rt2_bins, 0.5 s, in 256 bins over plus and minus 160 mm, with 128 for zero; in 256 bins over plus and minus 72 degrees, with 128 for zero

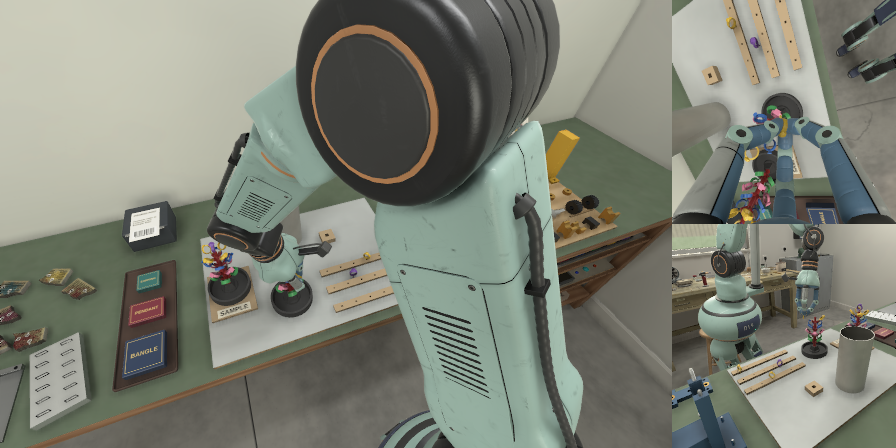R 396 14 171, 8 -31 -95, -42 85 -31, 0, tips 0 -6 146, 6 5 146, -6 5 146. Base. Camera 37 164 736, 56 -40 -73, -58 -82 0

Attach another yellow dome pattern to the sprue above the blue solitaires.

0 145 152 130 106 105 142 255 128 128 128 128 128 128 128 128 128 128 128 128
